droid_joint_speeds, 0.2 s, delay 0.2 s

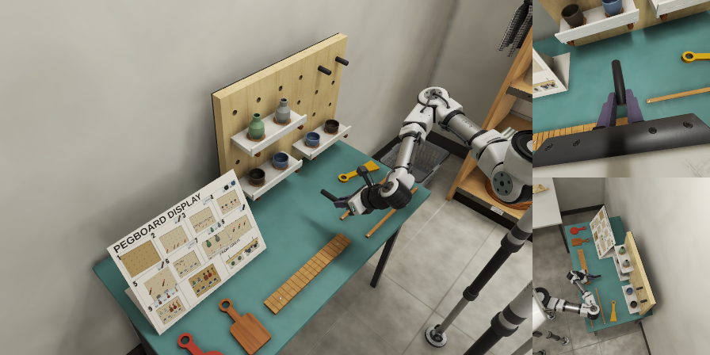R joints 49 91 -110 143 33 -96 -66, 656 56 893, 68 -20 -70, -29 -96 0, 17. Torso joints 664. Base. Camera 481 894 1801, 34 -63 -70, -88 -48 1

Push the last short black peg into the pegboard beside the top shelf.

[0.45, 0.25, 0.47, -0.15, 0.45, 0.39, -0.52, 1.00, 0.000, 0.000, 0.000, 0.00]
